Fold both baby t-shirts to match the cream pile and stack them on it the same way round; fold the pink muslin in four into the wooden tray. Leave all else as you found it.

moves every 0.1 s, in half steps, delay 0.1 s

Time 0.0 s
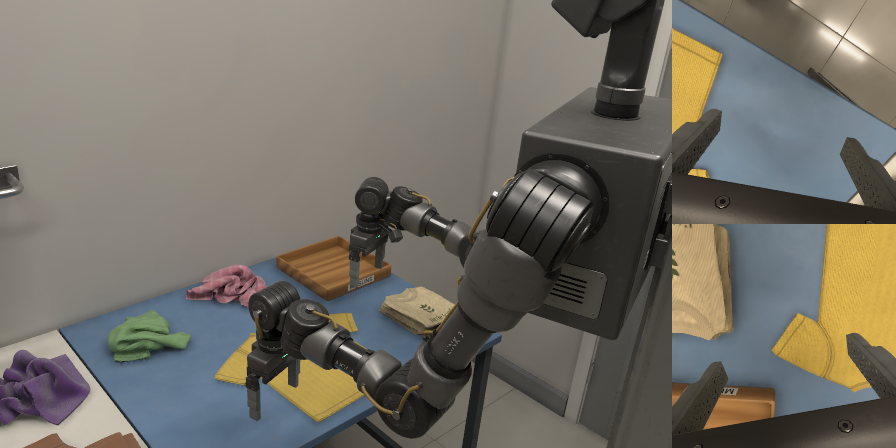C524 R523697609500600500445500417110e585656566 L474710505500600500445500417110e534666456

hold
B501500495
B505500483
B511500466
R502502505 L500500504 B516499449
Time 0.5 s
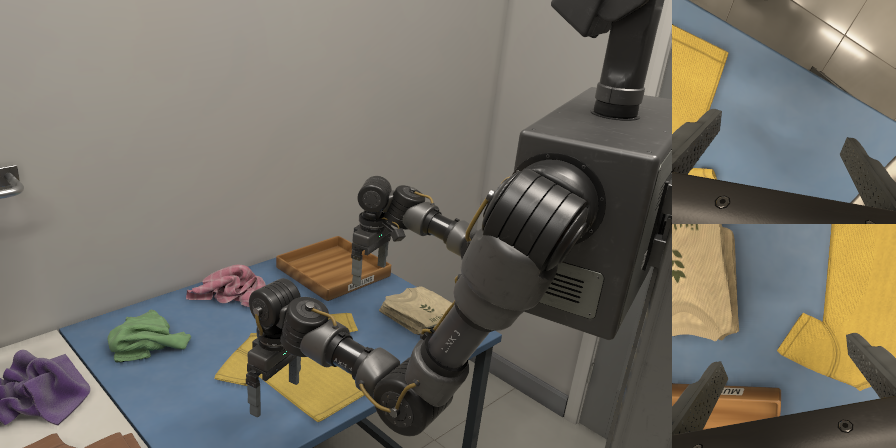C524 R528696613500600500441500419110e588656569 L474710511500600500441500419110e531666460

L500502509 B519499437
B521499430
R502500501 B522499430
L501498498 B522499431
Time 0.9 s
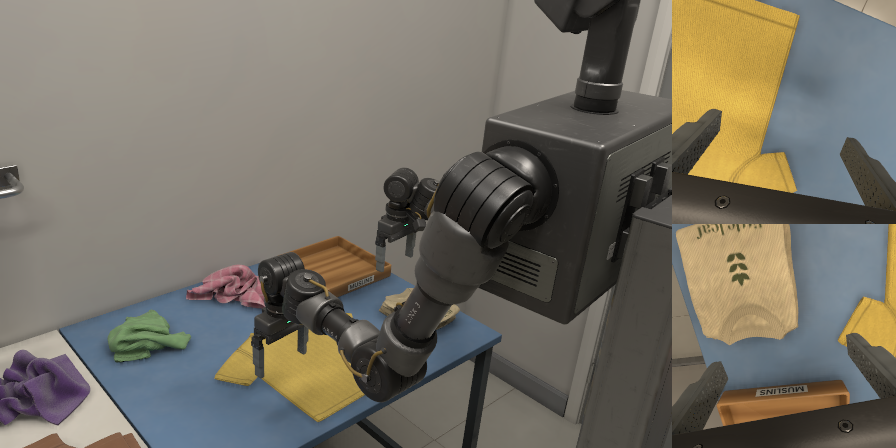C524 R549697633500600500427500432110e599656577 L476711544500600500427500432110e523666482

R502498496 B519499437
B516499447
B511499462
R499498497 L500498496 B506500481
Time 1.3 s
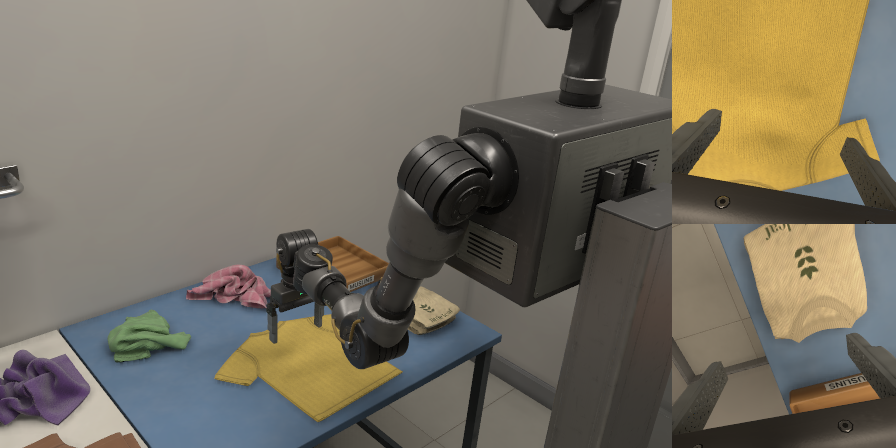C524 R569697645500600500417500444110e609656582 L483711568500600500417500444110e519666500

B506500495
R494496495 L497498492 B517500501
B533500501
B547500501
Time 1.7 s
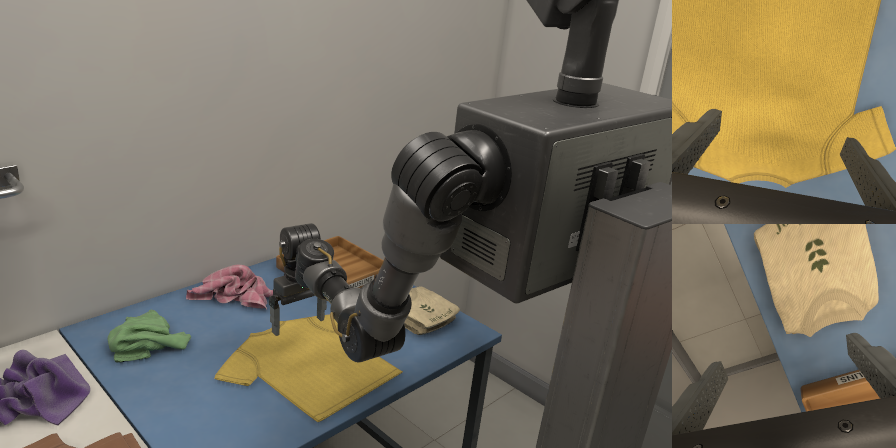C524 R566695648500600501417500445110e606656587 L480709572500600501417500445110e515666506

B555500501
R497508510 B558500501
B556500500
B546500500
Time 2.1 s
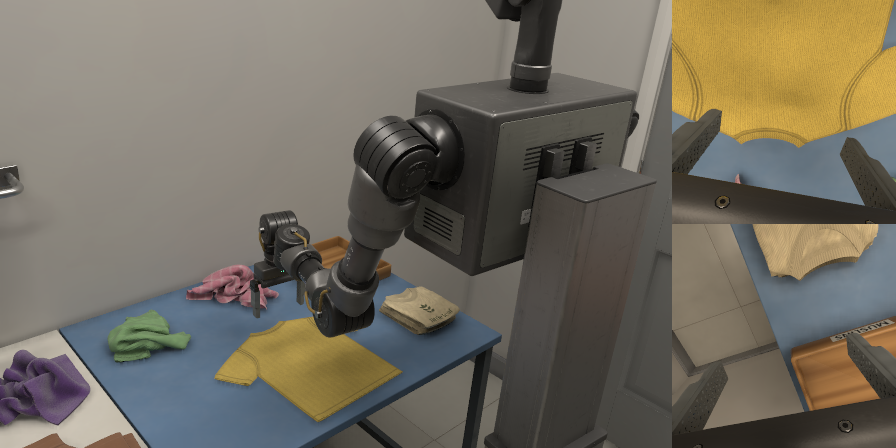C524 R553698670500600500417500445110e593656607 L466711594500600500417500445110e503666525

B532500500
B515500501
B504500504
B501500513
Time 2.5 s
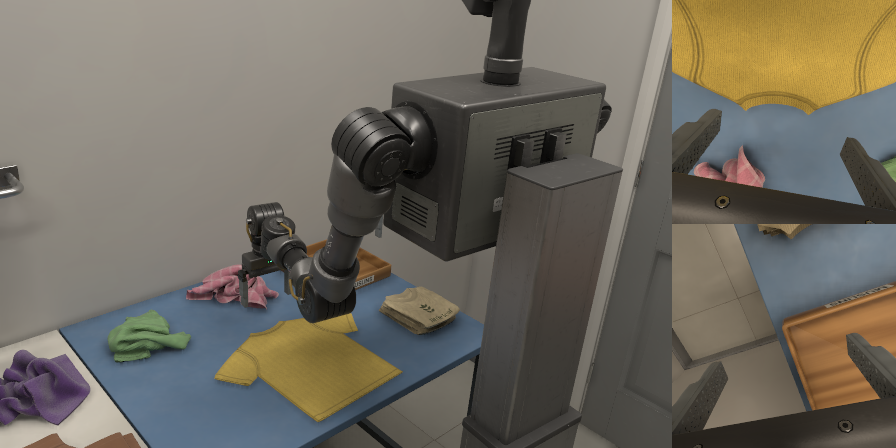C524 R547698677500600499417500444110e588656614 L461711601500600500417500444110e498666532

B503500524
R496500500 L496502498 B505500537
B507500547
R493502501 B508500556
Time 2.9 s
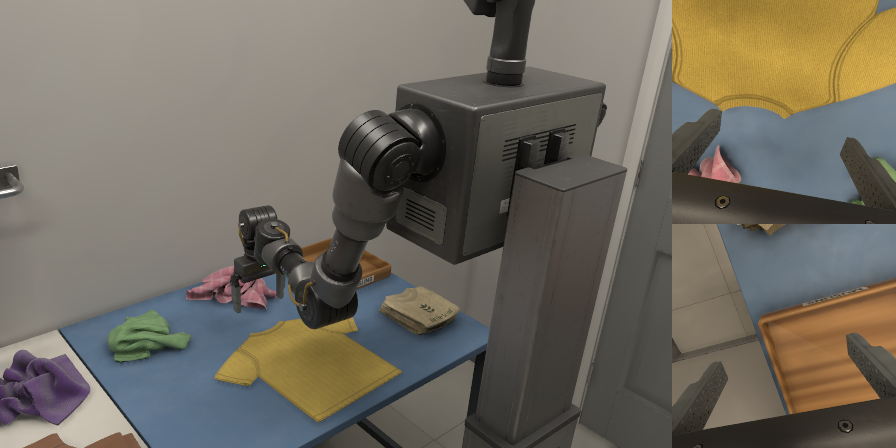C524 R532697675500600500422500437110e579656616 L454710590500600500422500437110e496666525

L499500497 B509500563
R500496496 B510500570
B511501577
L498500499 B511501580
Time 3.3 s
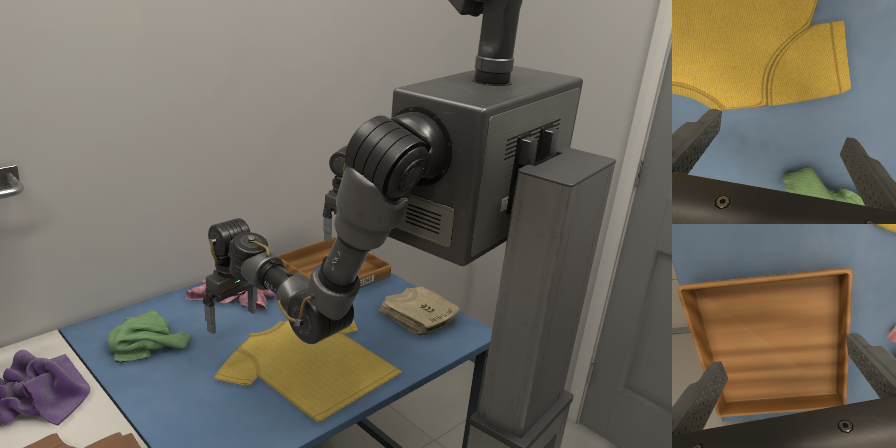C524 R500697665500600500436500423110e557656617 L440710567500600500436500423110e494666512

B512501583
B513501584
B512501582
B511501580
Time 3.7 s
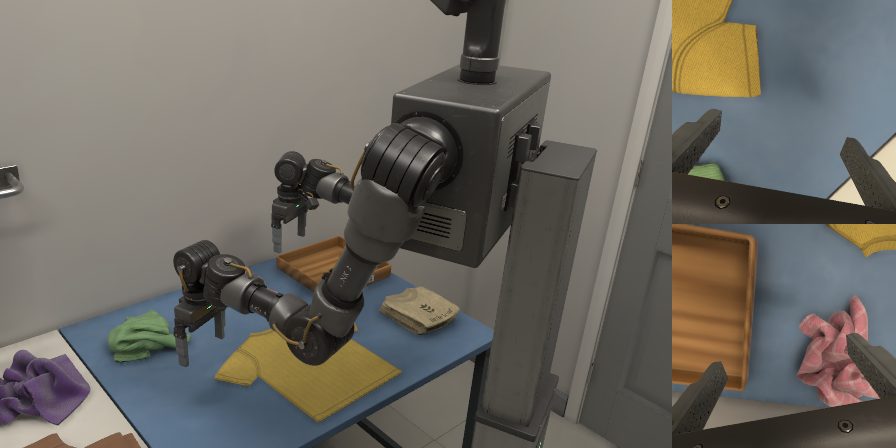C524 R465697647500600500456500410110e532656613 L430710537500600500456500410110e496666497

B511501577
B511501571
B509501563
B508500555
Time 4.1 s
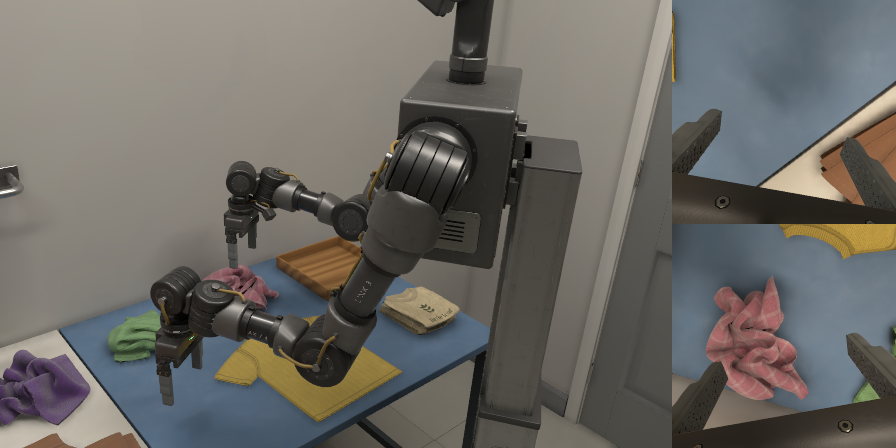C524 R438697624500600500476500403110e511656605 L427710509500600500476500403110e500666484

B507500546
R504498502 L502498501 B505500536
B503500525
R503500504 L501500503 B502500514
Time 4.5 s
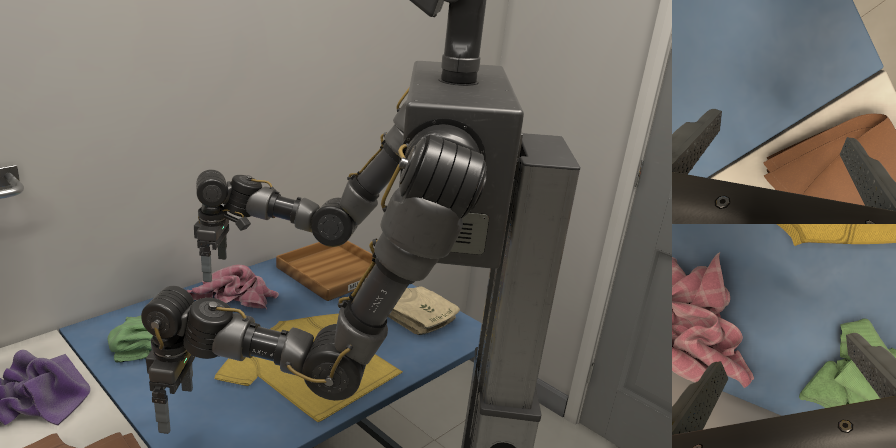C524 R427697609500600500487500401110e501656599 L428710494500600500487500401110e503666477

L500498504
hold
hold
hold
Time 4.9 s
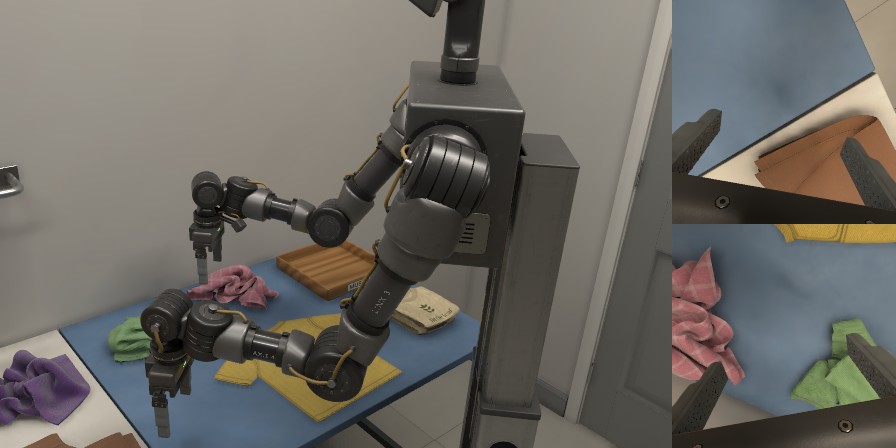C524 R426697609500600500488500401110e500656599 L428710494500600500488500401110e503666477

hold
hold
R520504501500504500500 L521502511500504500500
R540510505500508500500 L542504524500508500500
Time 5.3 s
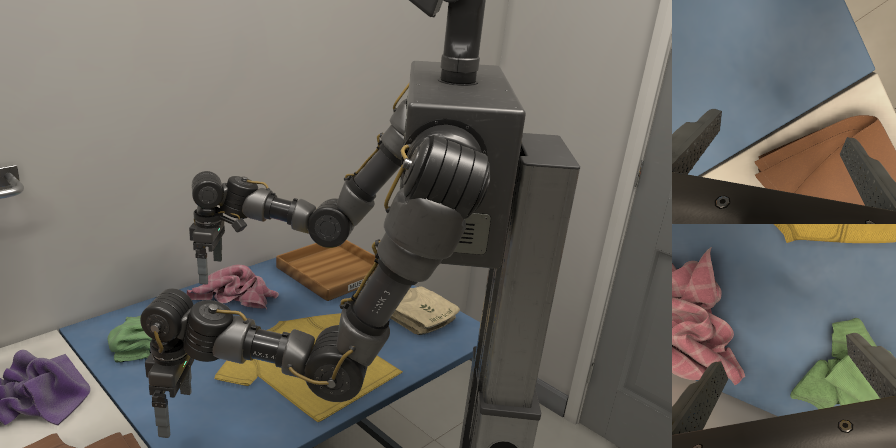C524 R427697609500600500487500401110e501657598 L429710494500600500487500401110e504666477

R560516506500512500500 L562506532500510500500e553516514
R569516506500512500460e552530477 L570504534500510500460e559516517
R578518506500514500460e556530466 L577508538500512500460e565516513
R582520506500516500460e561530464 L582510542500514500460
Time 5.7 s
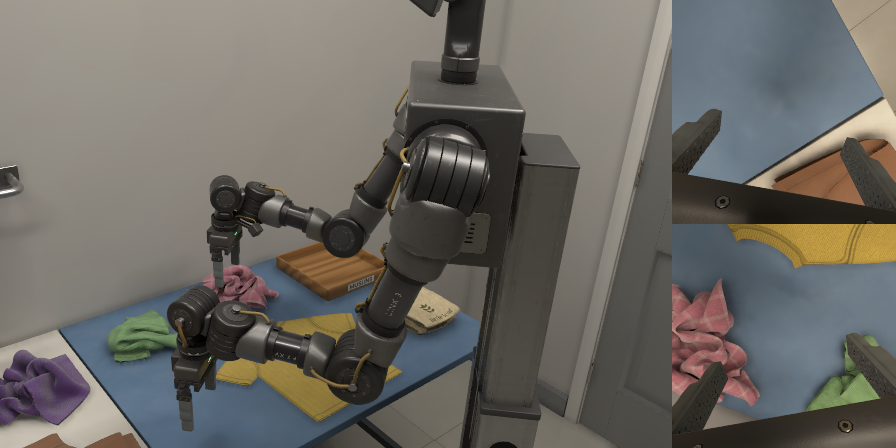C524 R440700610500600500478500402102e512663594 L442712501500600500479500402109e515669479

R586522508500518500460e570528469 L586510542500514500500
R589524506501518498460e579528478 L593508546501514498460
R595524508501518498460e585526479 L599510549501516498460
R599524508500518500473 L601510552501516498462
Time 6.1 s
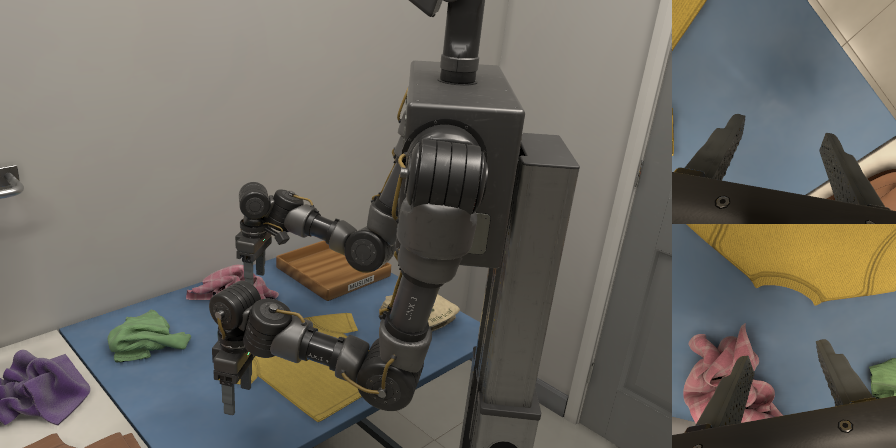C524 R458705611500600500466500406044e527668588 L460713510500600500469500405066e530672478

R598524510500518500500 L601512552500516500500
R594526506500518500500 L600510551500516500500
R591526507501520498500 L598512550501518498500
R590526508501520498500e592506491 L597512552501518498500
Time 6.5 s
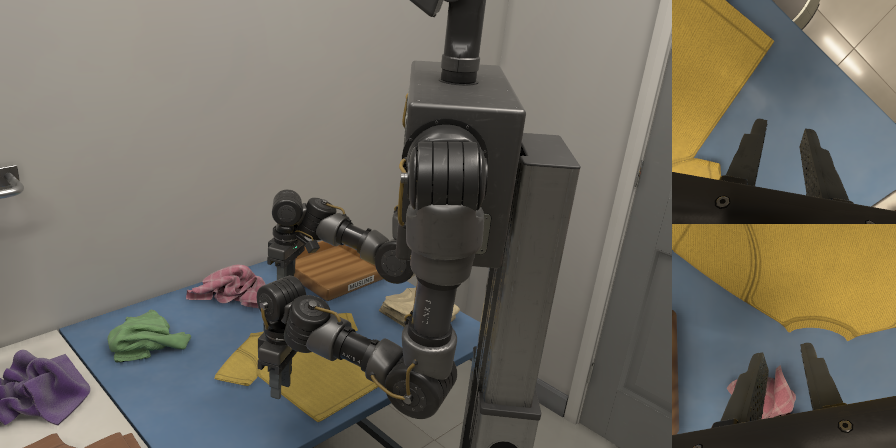C524 R477710613500600500454500411032e545671583 L481716521500600500459500409032e541672474

R585526510500518500500e590504499 L594512553501516498500
R580526510500516500500e583500496 L590512553500514500500
R571526507500514500500e570496491 L584514550500514500500
R563524505500514500500e566494498 L576514548501514498500
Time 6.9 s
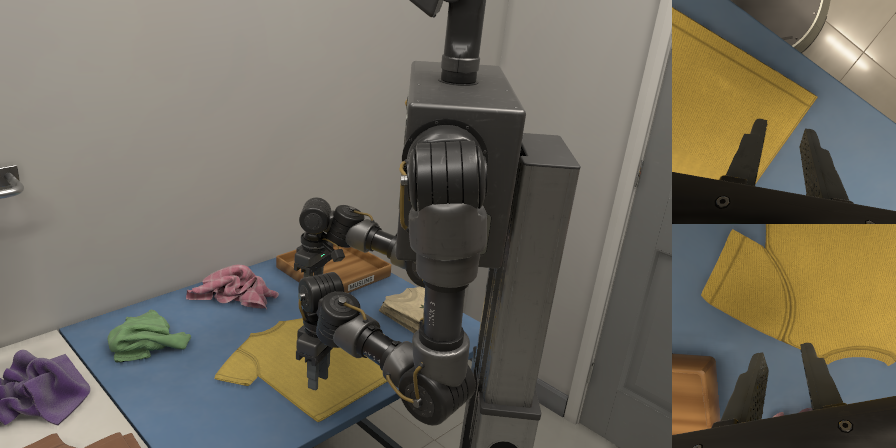C524 R494715615500600500444500417032e562671582 L499718531499600499449499414032e545673470

R549524505500514500500e555494502 L568514546501514498500
R542522506500512500500e543494500 L561512547501514498500
R530522507500510500500e529494497 L556514545500512500500
R526522507500508500500 L550514542501510498500
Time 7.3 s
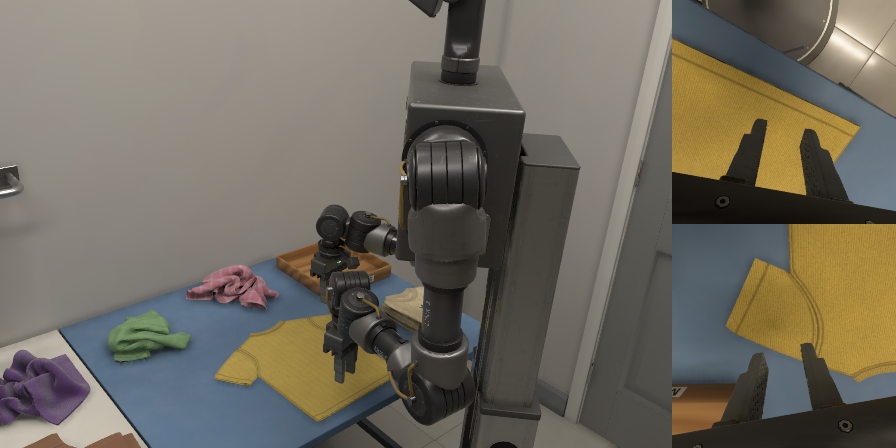C524 R502720616500600500437500422032e571670581 L512721540500600499441499419032e544673471

R522522505500508500500 L547516540501510498500
R521522504500508500500 L546518542503510499500
R519522503500508500500 L547520540502510501500
R518522505500508500500 L545520539500510500500
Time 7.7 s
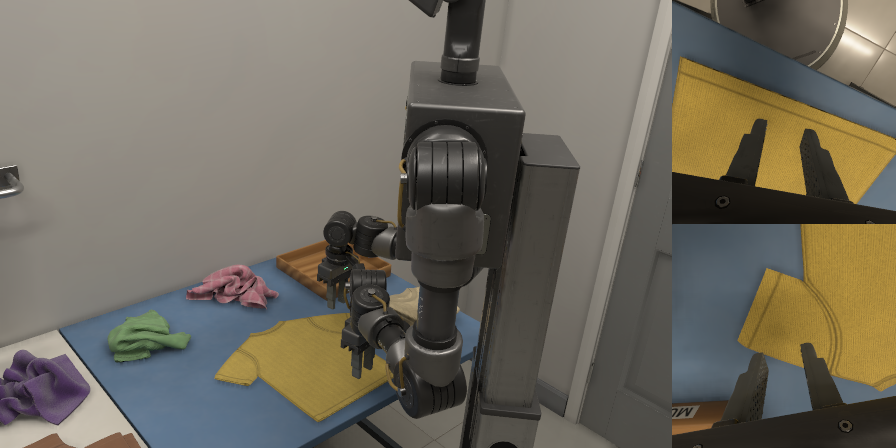C524 R506724617500600500433500426032e575669581 L522725548500600500436500423032e541673474

R516522504500508500500 L542520540500510500500
R516522504500508500500 L542520537501510498500
R514520503500506500500 L537520533501510498500
R514518503500506500500 L535518532500508500500
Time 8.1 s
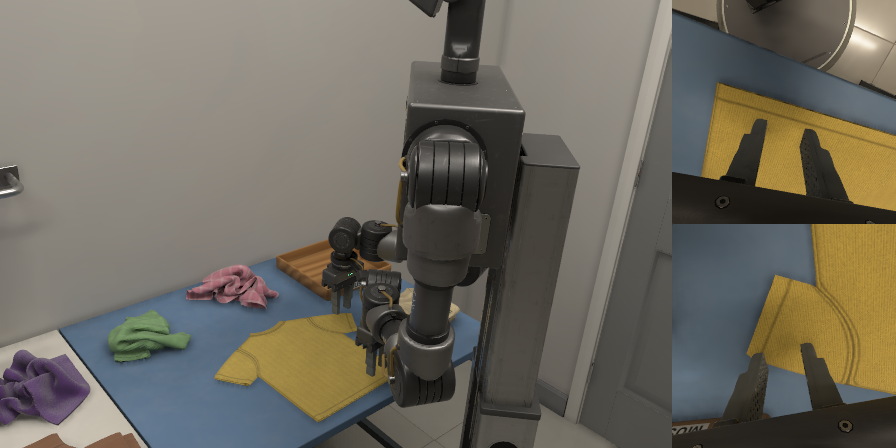C524 R510729618500600500429500429032e578669581 L530729556500600500431500428032e539672480

R510516503500506500500 L532516530500508500500
R510514503 L527514525500508500500
R505512503500504500500 L523512521
R506510501 L519510516500504500500
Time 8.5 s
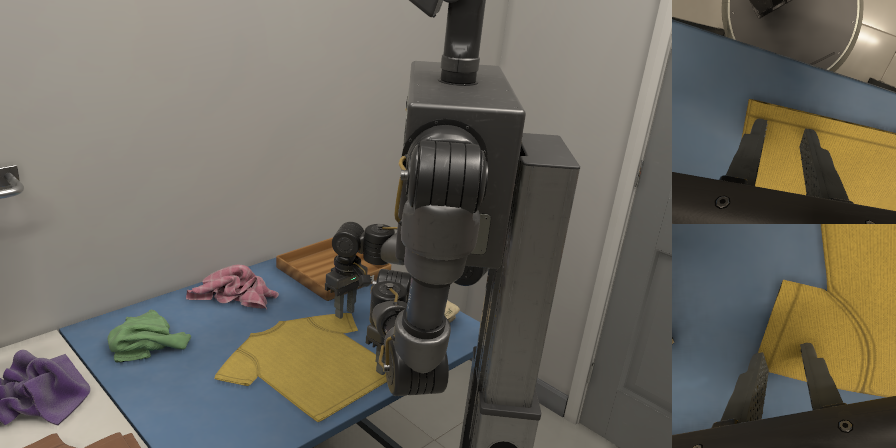C524 R512732618500600500427500432032e579668581 L536732561500600499427499432032e537671485

hold
L504502502
R500500500
hold
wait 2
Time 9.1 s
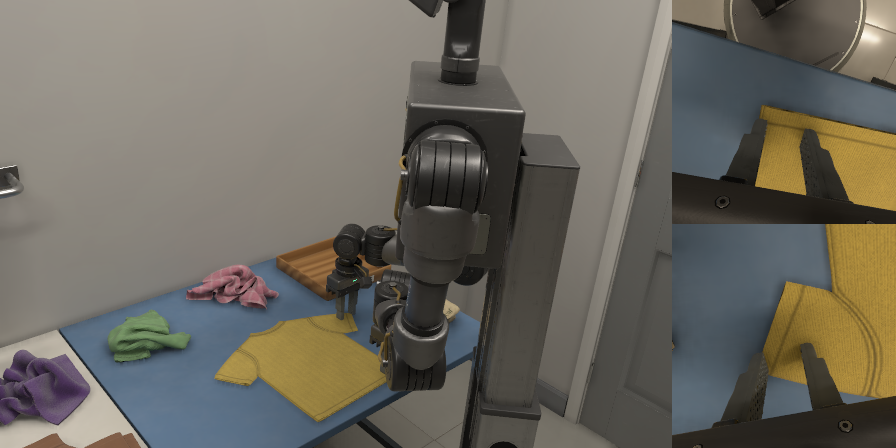C524 R512732618500600500427500432032e580668581 L537732562500600500426500432032e537671486

R500502500 L500502500
R500504500 L500506500
R500506500 L500506500
R500506500 L500506500
R500506500 L500506500
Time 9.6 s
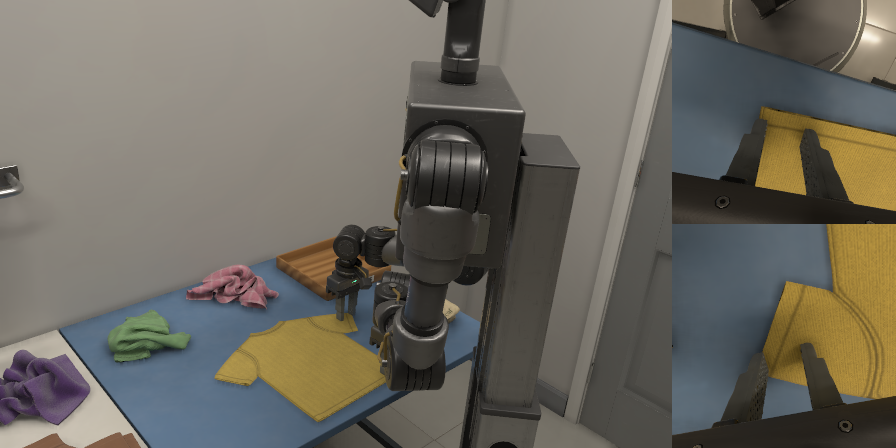C524 R512733618500600500426500432032e580668582 L537734562500600500426499432032e537671486

R501506498 L500506500
R501506498 L500506500
R499506497500500500497 L498504499501500498495
R498506499500500500496 L496506498
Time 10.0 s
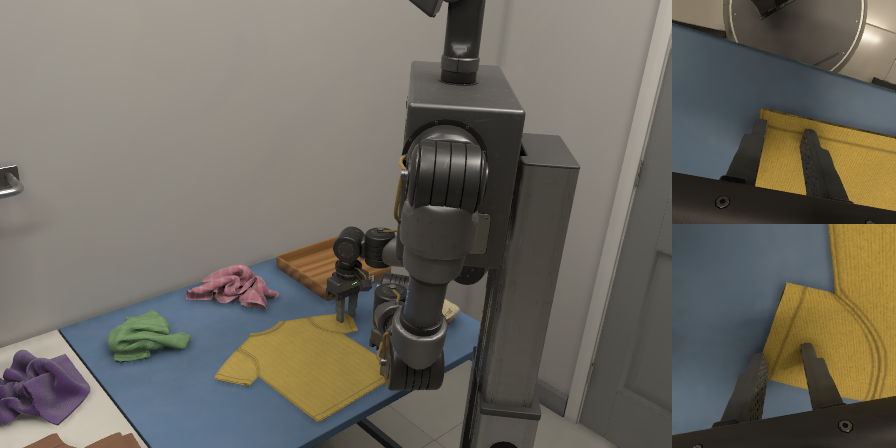C524 R512735618500600500427500432029e580668583 L537735562500600500426500432032e536671486

R496506498500500500494 L497506496500500500490
R496506498 L496506495500500500490
R495506497500500500497 L496506495500500500497
R496506495 L497504494
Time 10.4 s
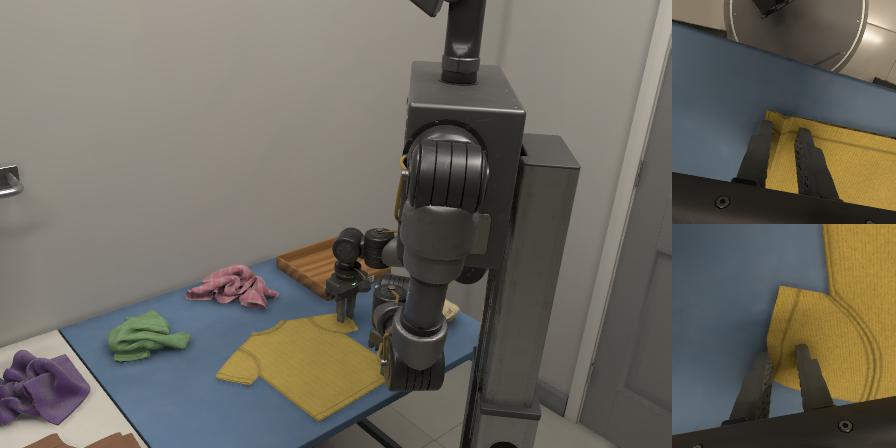C524 R512735618500600500427500432020e580668584 L536735562500600500426500432019e536671486

R496504495500500500495 L497504494500500500496
R496504495 L497506494
R496506495500500500496 L496506495500500500496
R496504495 L494504495
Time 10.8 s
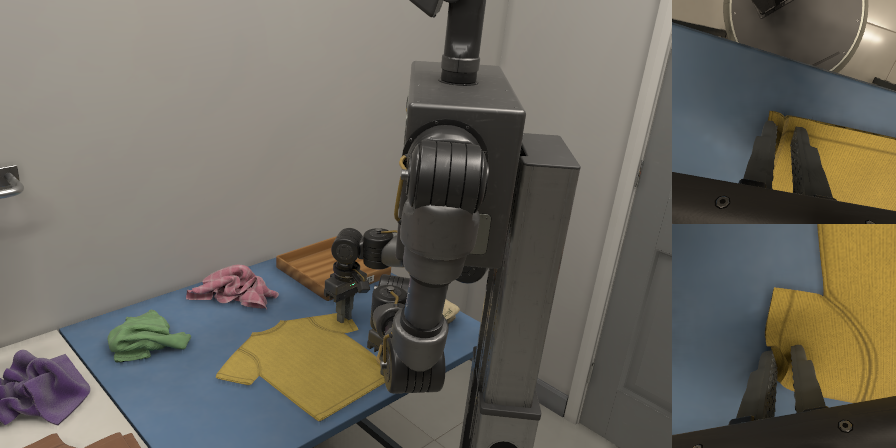C524 R511735617500600501427500432012e580668585 L536735561500600500427500432011e536671485

R496504495498500499497 L494504495500500500497
R496506495 L495506493
R496504495500502500495 L497506494498500499495
R496504495 L497504494
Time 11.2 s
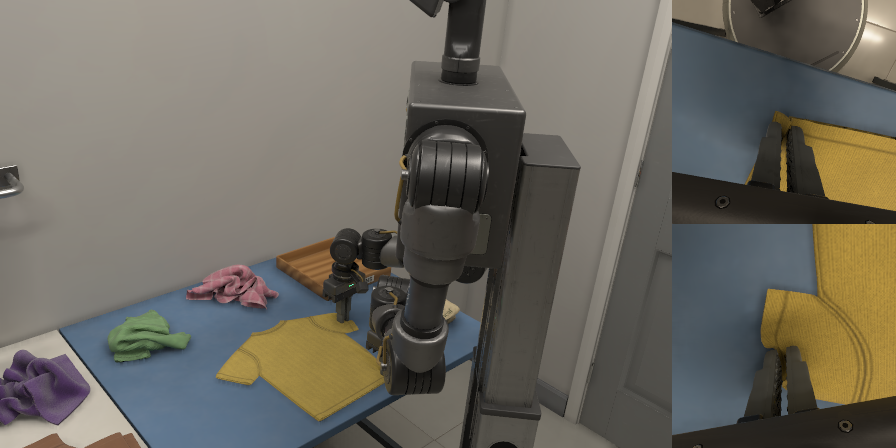C524 R510735616500600500426500432003e580669585 L535735561500600501426501432004e536671484

R496506498500500500500 L497504496
hold
L496506498
R498504499
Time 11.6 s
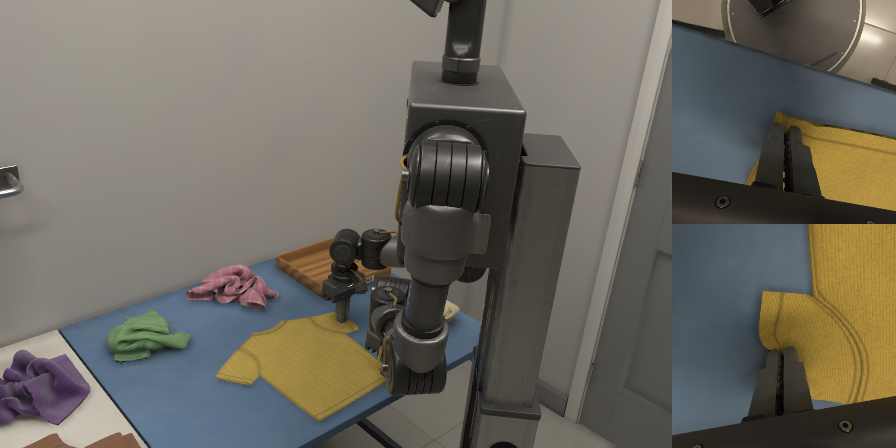C524 R510735616500600500426500432003e580669586 L535735560500600500426500432004e536671484

hold
hold
R500504500
L499506497
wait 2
R496496498 L499502497
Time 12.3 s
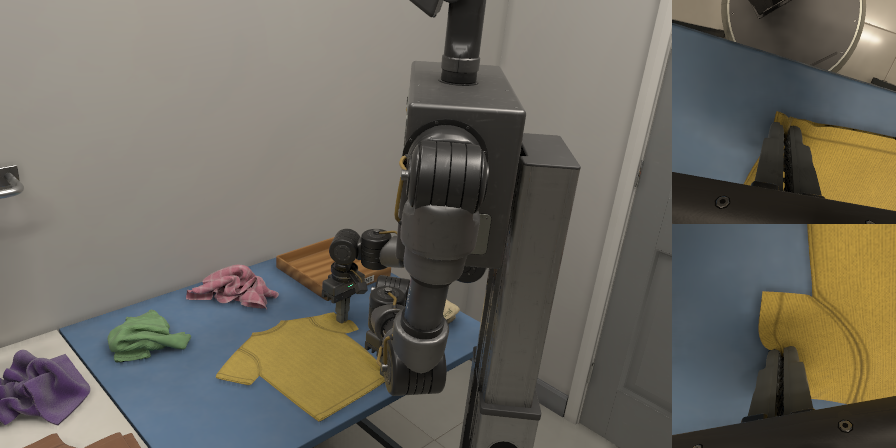C524 R510735616500600500426500432003e580669586 L535735560500600500427500432004e536671484

R494486495 L499498497499500502500
R490476493 L499494497
R489470490499500502500 L496490498
R488468489 L497488496
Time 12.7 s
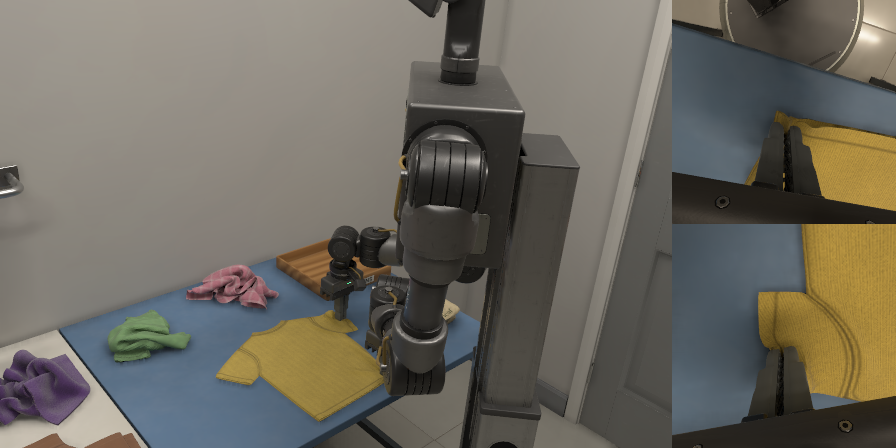C524 R508731615500600500426500432003e579669585 L534734560500600500427500432004e536672483

R485468485 L499488497
R481468484 L499490497
R478470482 L496490498
R473470477498500499500 L496490495
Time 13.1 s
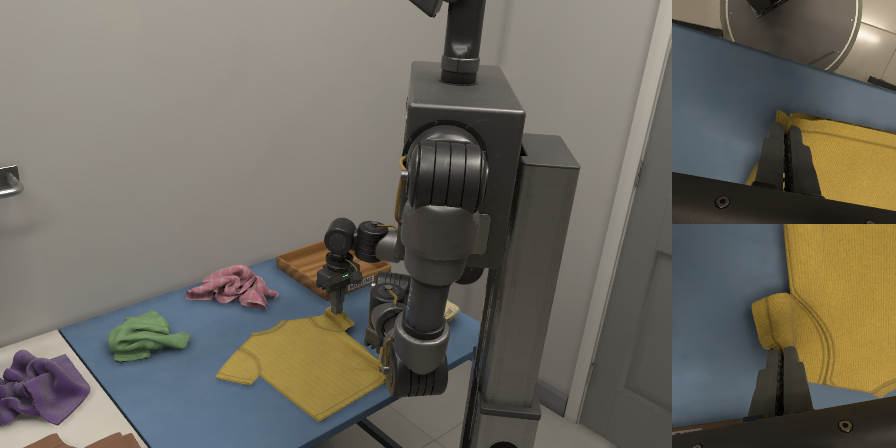C524 R505724611499600500426499432003e577669584 L534731559500600500427500432004e537672483

R470470471 L494490495
R467472467 L495492493
R465474468 L493492492
R465480468 L494494495
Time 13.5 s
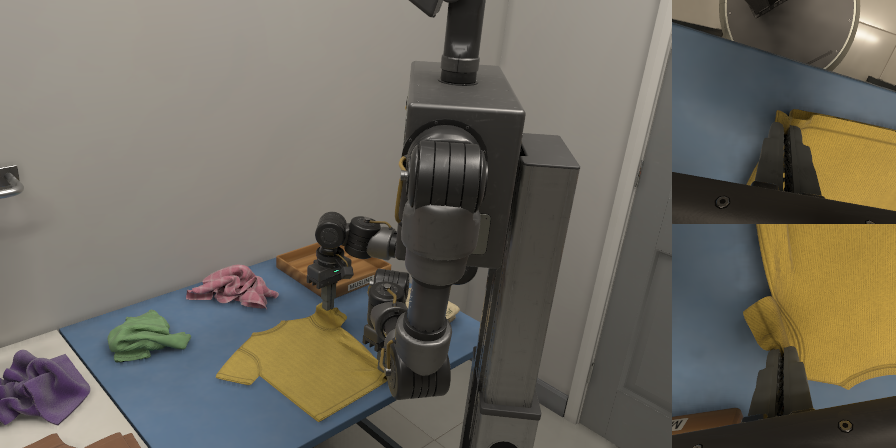C524 R498719605500600499426500432003e573670586 L533730558500600500427500432004e538672482

R463488467 L493496496
R466498466 L494498495
R466504466 L493500492
R466512466 L493504492
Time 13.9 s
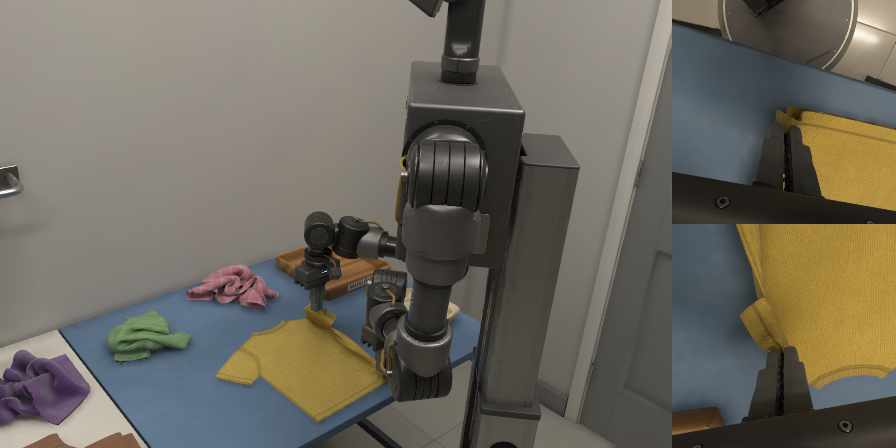C524 R491717599500600499426500432003e567672589 L531729557500600500427500432004e538672481

R465518468 L492506494
R465524468 L492506494
R466526469 L492506494
R470526471 L494506495
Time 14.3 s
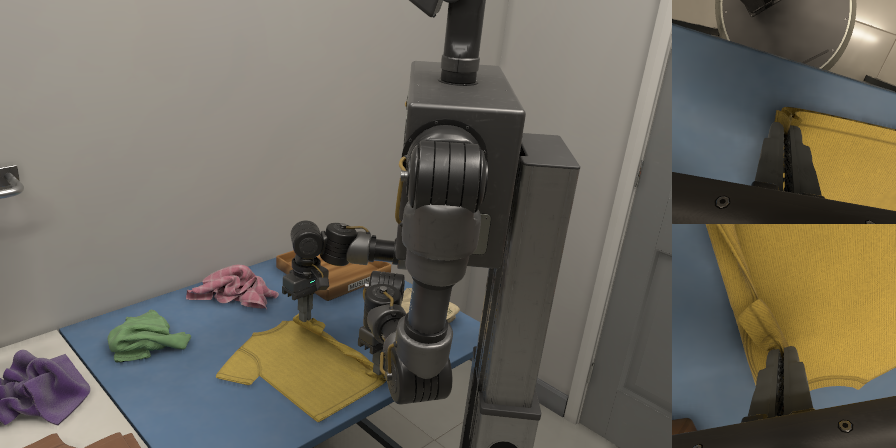C524 R484722592500600499426500432003e561672592 L530730556500600500427500432004e538672480

R474524476 L496506495
R478526477 L496506495
R481526481 L496508495
R481526484 L496508495
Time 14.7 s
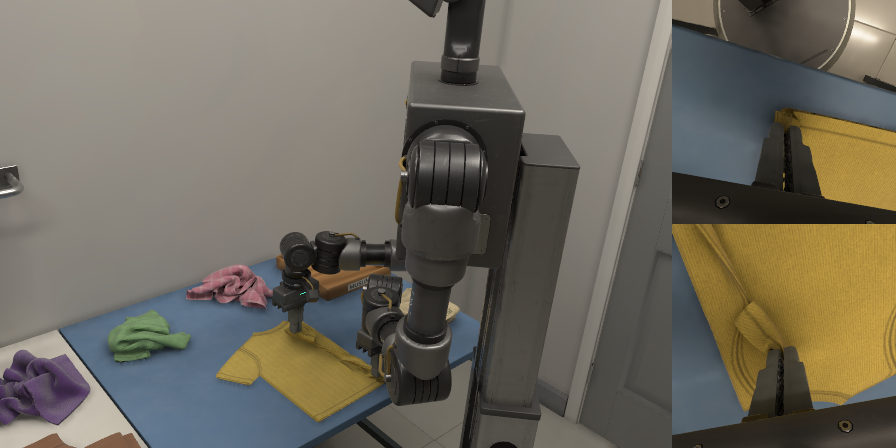C524 R479727588500600499426500432003e556673594 L529731555500600500427500432004e537672479

R482524486 L497508496
R486522488 L496506498
R491518491 L498504499
R494510495
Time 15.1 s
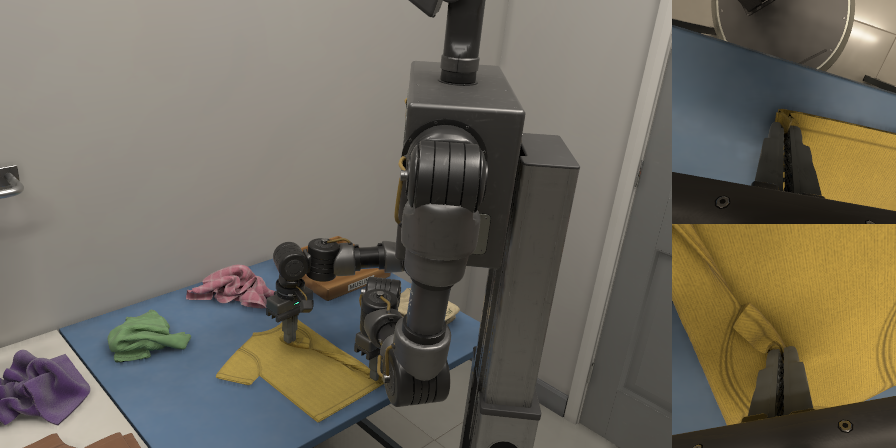C524 R476732585500600499426500432003e553673595 L528733554500600500427500432004e537672478

R497504496 L501502498
hold
L500502500
hold
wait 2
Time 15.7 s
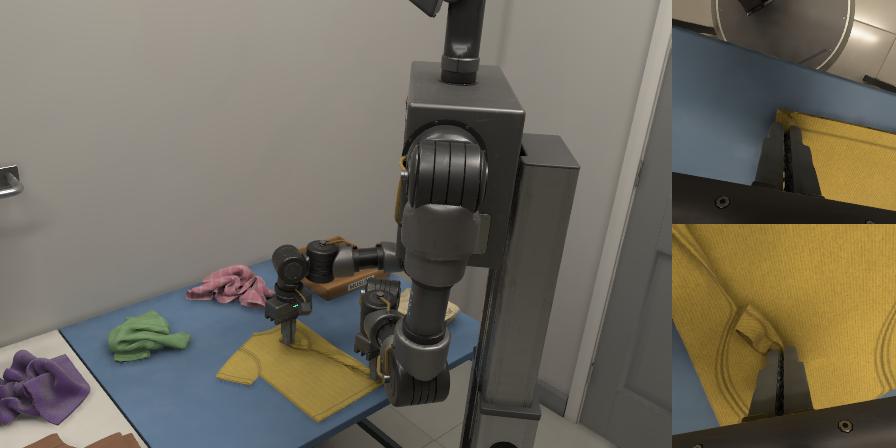C524 R476732585500600499426499432003e553673595 L528733554500600500427500432004e537672478

Le494498511
Le493498519
L500500500500502500500e492496520
Le494498520
